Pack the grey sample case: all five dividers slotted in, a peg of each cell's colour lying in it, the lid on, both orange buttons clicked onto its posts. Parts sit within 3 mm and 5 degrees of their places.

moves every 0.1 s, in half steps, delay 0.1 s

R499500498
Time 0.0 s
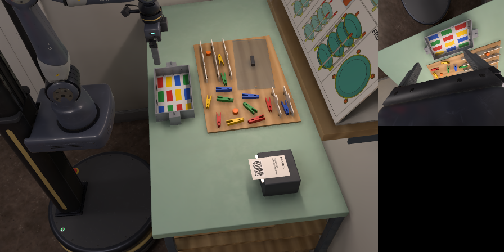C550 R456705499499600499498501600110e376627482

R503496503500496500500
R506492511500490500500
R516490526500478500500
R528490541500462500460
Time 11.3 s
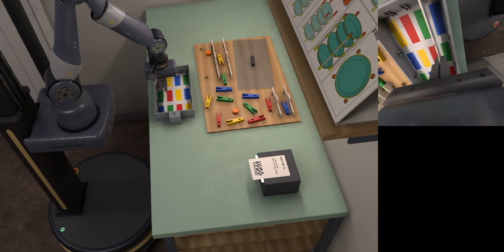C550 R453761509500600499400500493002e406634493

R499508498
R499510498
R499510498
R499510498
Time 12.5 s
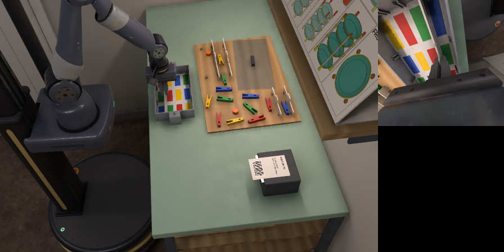C550 R453766509499600500400499493009e411636494

hold
hold
hold
R499486498
R500470500
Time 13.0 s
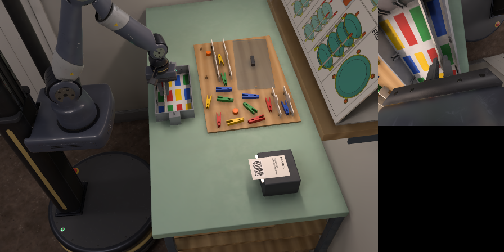C550 R453766509499600499400499493012e411636495

R501444502
R507426508500500500510
R532434529
R557456550500498500500
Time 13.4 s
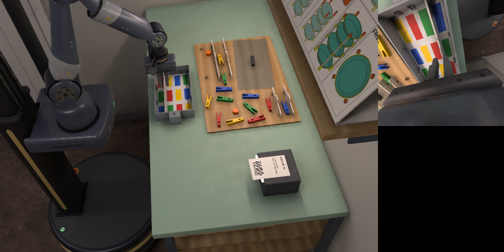C550 R455753511500600499400500493018e402632492

R571476561
R577486565
R577494565502500499500
R578498567
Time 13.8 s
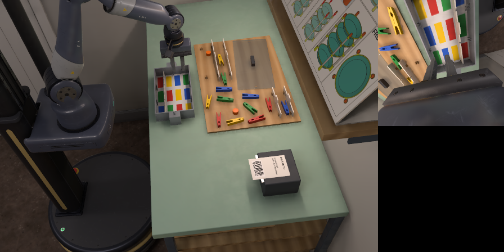C550 R471748524500600499400499492022e409635497

R576500568502498499500
R575498566
R575498564
R575500564
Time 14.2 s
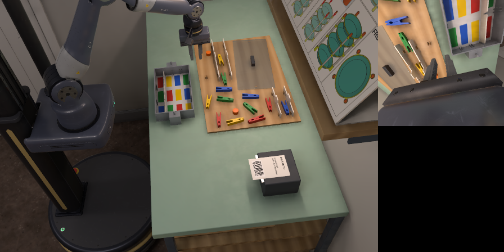C550 R488748539500600499400499491022e422644506

R572504563
R563508556501498497500
R544512539
R524512519502500499500
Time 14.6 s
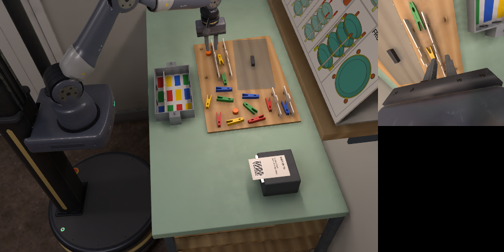C550 R503750552500600499400500491022e433657514

R511506507
hold
hold
hold
hold
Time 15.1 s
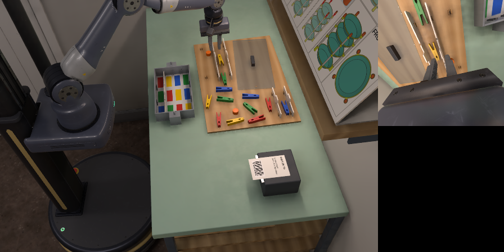C550 R505751554500600500400500491022e436661516

hold
R497496497
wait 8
R497506499
R497516499
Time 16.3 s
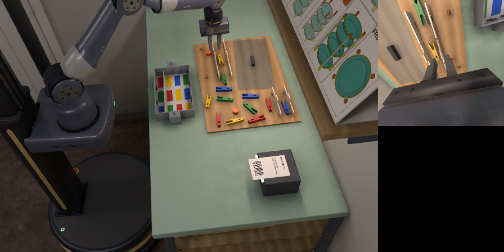C550 R505751554500600500400500491022e436661516

R497530499
R499542498
R499546498
R500542500
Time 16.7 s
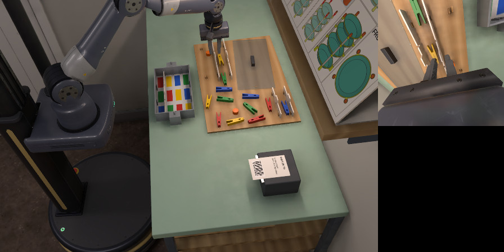C550 R505758554500600500400500491022e437663517

R497530499
R497520499
hold
hold
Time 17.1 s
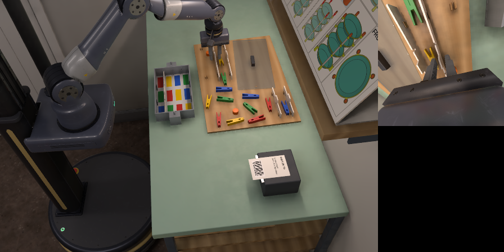C550 R505765554500600500400500491022e439666518

R499498496500500500478
hold
hold
R497498499
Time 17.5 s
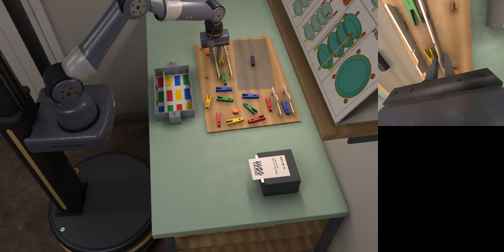C550 R505765554500600500400500491012e439666518

hold
hold
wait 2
R499484498
R496468495
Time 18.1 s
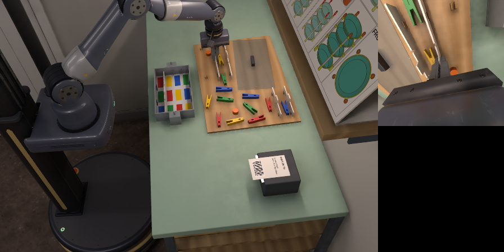C550 R505765554500600500400500491002e439666518

R486452484
R469442469
R451450448
R437470434498502501500
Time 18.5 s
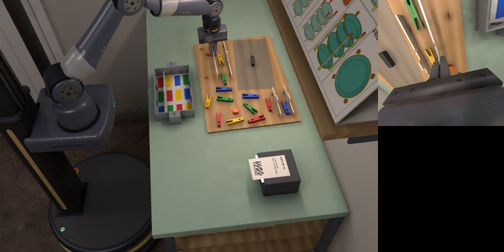C550 R502756551500600500400500491002e435659515

R430484426
R427490424497500499500
R429494424496500500500
R427496424
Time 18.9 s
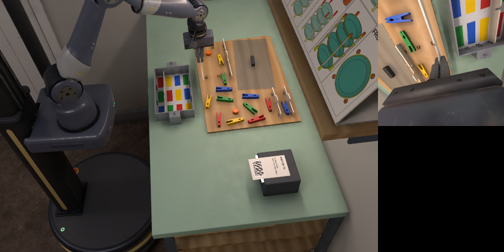C550 R488752536501600499400501491002e424646506

R427498424498502501500
R427498424498502501500
R433498427
R440498437496500501500
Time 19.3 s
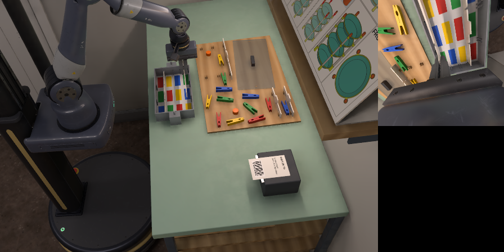C550 R472752520501600497400501493002e412637497

R455500453
R474502471
R488502485
hold
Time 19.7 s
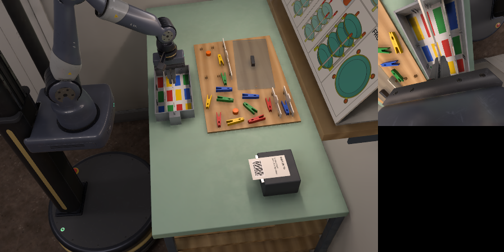C550 R462752509500600496400500492002e405633493

hold
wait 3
R500500500
hold
R500500500
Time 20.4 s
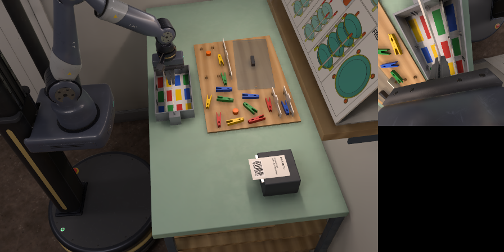C550 R462752509500600496400500492002e405633492

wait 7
R499500498
R500506500500502500500
R500510500498502501500
R500510500
R499510498
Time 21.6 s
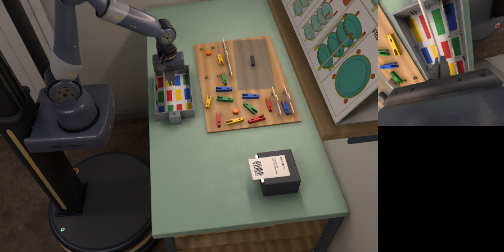C550 R462754509500600495400499493002e407634493

R498508501
R499504503
R499502503
R499500503
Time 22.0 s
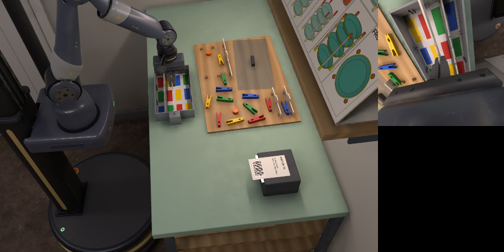C550 R462755510500600495400499493002e408634494

R499500503
R498502501502500499500
R499504498504500500500
R499506498506500500500
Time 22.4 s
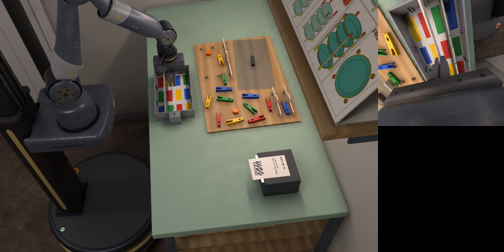C550 R462756510500600495400500493002e408634494

R499508498504500500500
R499508496
R499510496502500499500
R499510496
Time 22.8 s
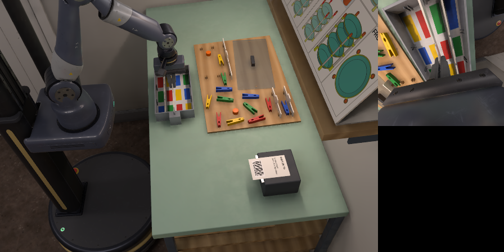C550 R462757510499600498400499493002e409635494

R499510498
R499510498
R499510498
R499510498
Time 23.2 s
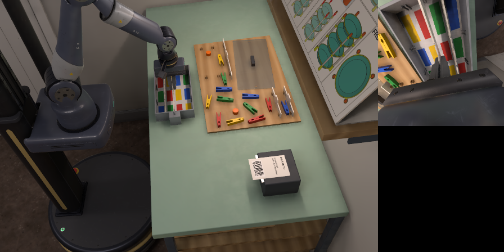C550 R462760510500600499400500493002e411636494

R499510498
R499510498
R499510498
R499510498
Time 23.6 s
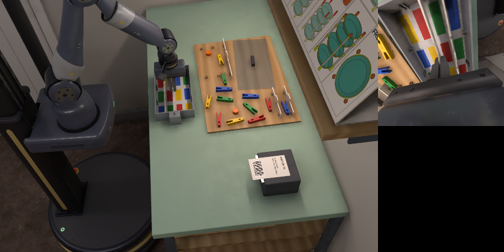C550 R462762510500600499400500493002e413636494

R499508498
R499508498
R499510498
R499510498
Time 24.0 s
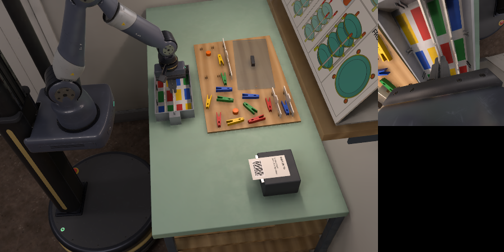C550 R462765510500600499400500493002e414637495

R499506498
hold
R499500498
hold
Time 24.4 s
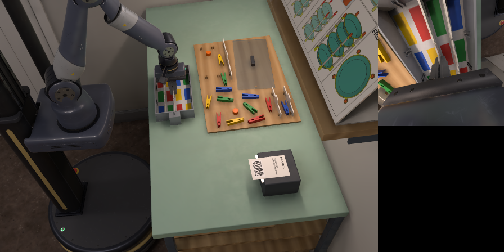C550 R462766510500600499400500493002e415638495

R499500498500500500510
hold
R499500498
hold
hold
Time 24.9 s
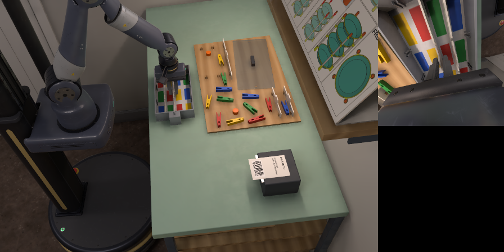C550 R462766510500600499400500493012e416638495

hold
R499484498
R500466500
R503442503
R512426510500500500510
R536434529
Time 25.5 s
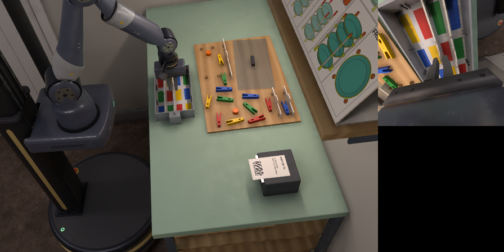C550 R462759510500600499400500493012e411635494

R564456551
R577478565
R580490567500498500500
R582496566502498499500
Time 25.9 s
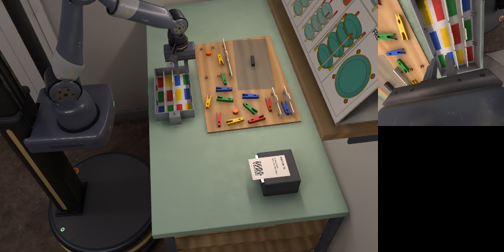C550 R474749520500600499400500493022e413637497

R581498564
R582498566502498499500
R580500567
R580500567
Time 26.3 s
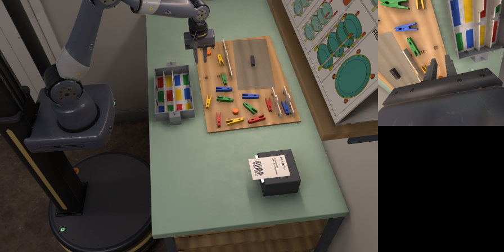C550 R493748535499600499400499492022e426647505

R579500565
R576502562
R567508554502498499500
R549512540
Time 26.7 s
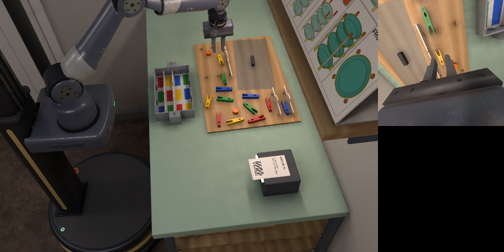C550 R510749549499600499400499492022e439663514

R527510522
R512504509501500497500
hold
hold
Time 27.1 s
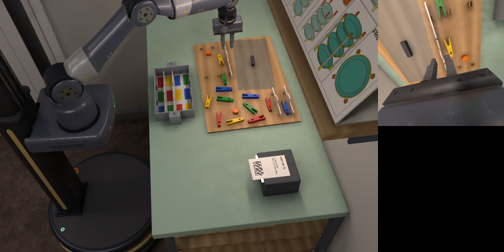C550 R517752555499600500400499491022e444673518

hold
hold
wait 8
R497506497
R497516497
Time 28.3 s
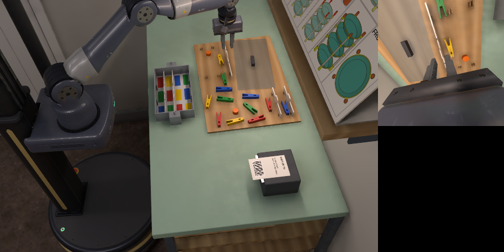C550 R518752555500600500400500491022e444673518

R497528499
R497536499
R497542499
R497538499
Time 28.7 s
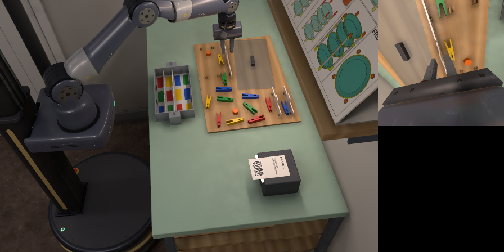C550 R517759555500600500400500491022e445675518

R497530499
R497518497
hold
R499500498
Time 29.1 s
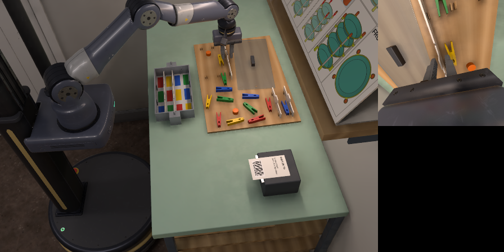C550 R517765555500600500400500491022e446677519

R499498498500500500478
hold
hold
R497498499
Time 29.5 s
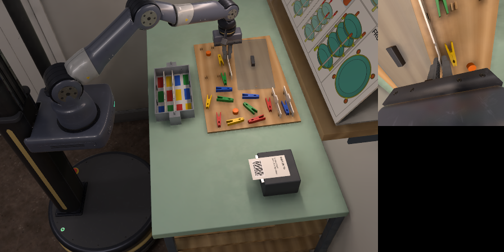C550 R517765555500600500400500491004e446678519

hold
hold
R497484499
R496468495
R483450483
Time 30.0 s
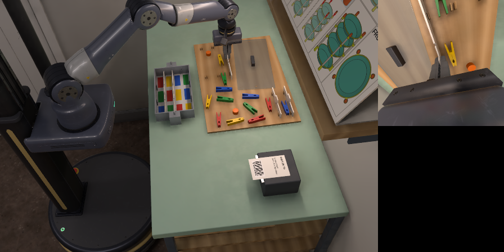C550 R517764555500600500400500491002e446677519

R466442466
R447450447499502498500
R430470432
R422484426498502501500
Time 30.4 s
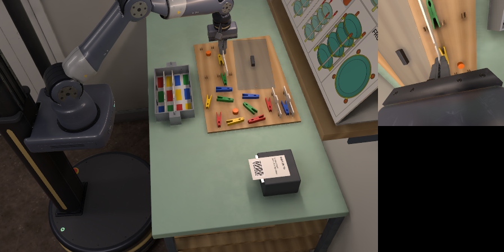C550 R511754549501600500400501491002e439664514

R423492424
R423496424496500501500
R421496425
R421496425497502499500
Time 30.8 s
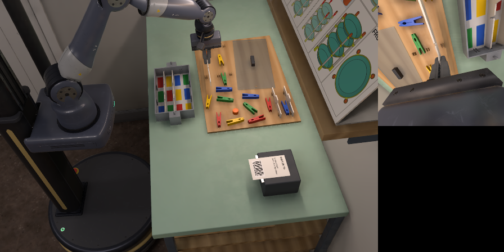C550 R494752533501600499400500492002e428648505

R423498424497502499500
R427498429496500501500
R434498437
R450500450498502501500
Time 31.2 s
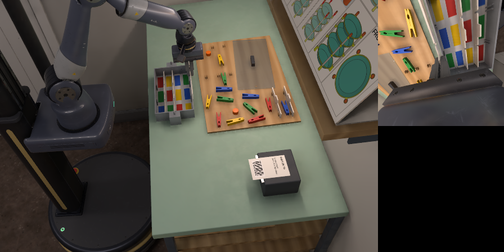C550 R478752517501600497400501493002e416639497

R470502471
R486502486
hold
hold
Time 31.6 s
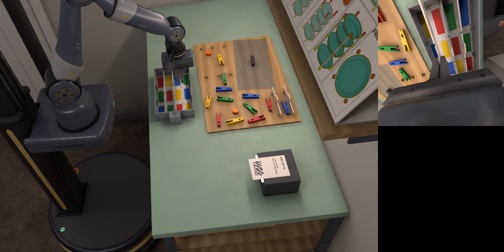C550 R470752510501600496400501494002e410635493

hold
hold
hold
R500500500
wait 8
R499502498
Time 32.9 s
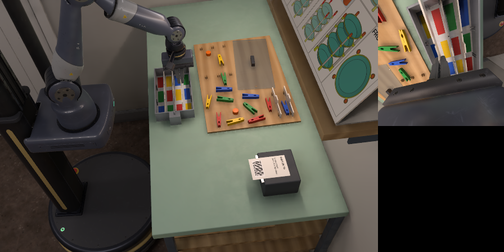C550 R470752510501600496400500494002e411635494

R499506498498498501500
R501510497497498503500
R502510499
R500510500
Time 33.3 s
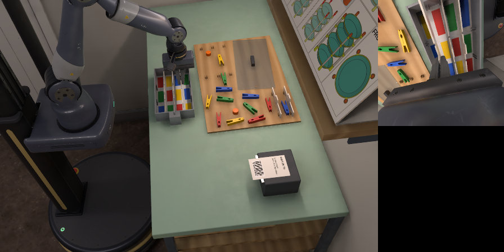C550 R471754510499600495400499493002e412636494

R498508501
R498504501
R499502503
R500500504
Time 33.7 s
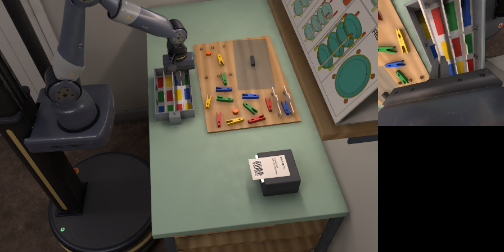C550 R471755510499600495400499493002e414637495

R499500503
R498502501502500499500
R497504499504500500500
R499506498506500500500
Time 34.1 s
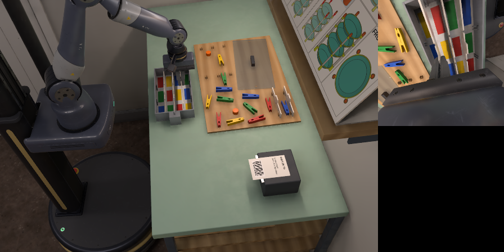C550 R470756511499600495400499493002e414637495

R499508498
R499508498503500501500
R499510496
R499510496502500499500
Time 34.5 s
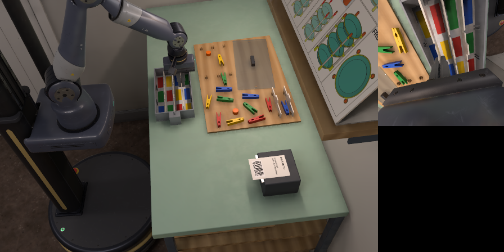C550 R471758511499600498400499493002e415638494

R499510498
R499510498
R499510498
R499508498
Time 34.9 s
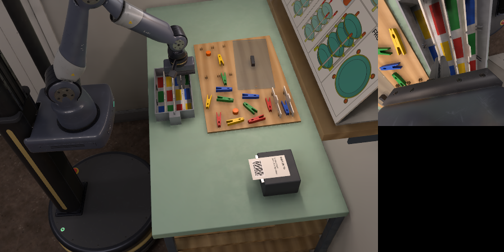C550 R471760510499600499400499493002e416639495

R499510498
R499510498
R499510498
R497508499
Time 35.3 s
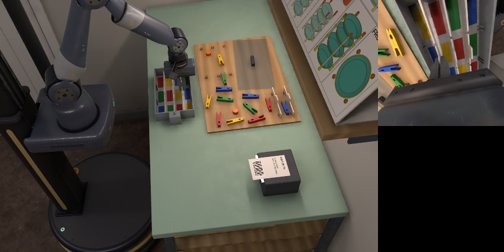C550 R471763510499600499400499493002e418639495

R499508498
R499510498
R499510498
R499510498
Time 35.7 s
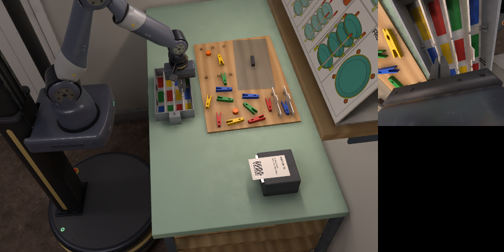C550 R471765510499600499400499493002e419640495

R499506498
hold
hold
R499502498498500501510
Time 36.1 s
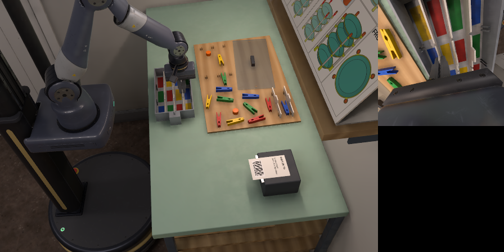C550 R470766510499600500400499493002e420641496

hold
hold
R497498499
hold
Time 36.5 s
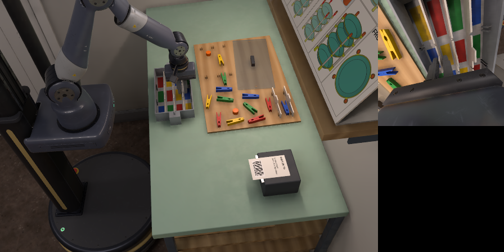C550 R471766510499600499400499493012e421641496

hold
hold
R499484498
R499466498
R505442496
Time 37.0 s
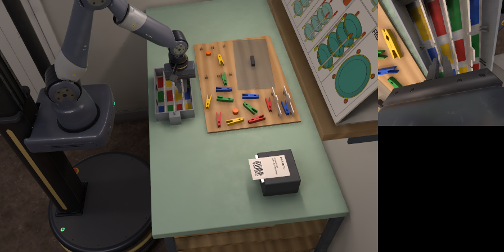C550 R470764510499600499400499493012e420641496

R519426493501500497510
R551438483
R580462475500502496500
R600478470500502496500
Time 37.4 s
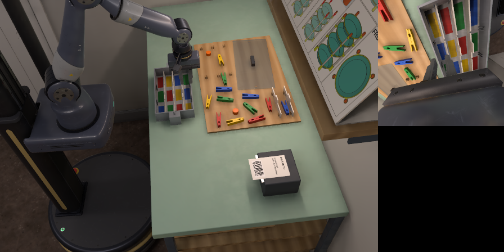C550 R478751508500600499400500493022e414637493

R601488467500502494500
R601494467500502494500
R599496468500500494500
R603498468502500493500
